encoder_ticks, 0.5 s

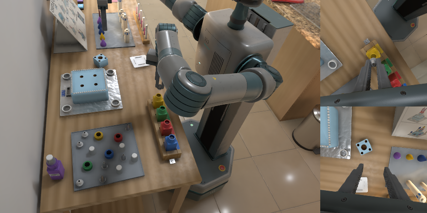R joints 124 79 -104 113 -77 105 -130, 457 -498 1068, 0 0 -100, -26 -96 0, 56. L joints 110 12 -90 127 109 -82 -16, 363 -25 1025, 0 0 -100, -77 64 0, 14. Torso joints 659. Base. Camera 768 632 1767, -35 -55 -75, -89 45 9
3461,2943,862,3328,1176,3243,570,56,3303,2182,1029,3496,3285,1119,1870,14,659,0,0,2048

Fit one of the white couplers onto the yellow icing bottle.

3462,2943,862,3328,1177,3244,570,56,3264,2169,977,3516,3213,1151,1896,0,658,0,0,2048
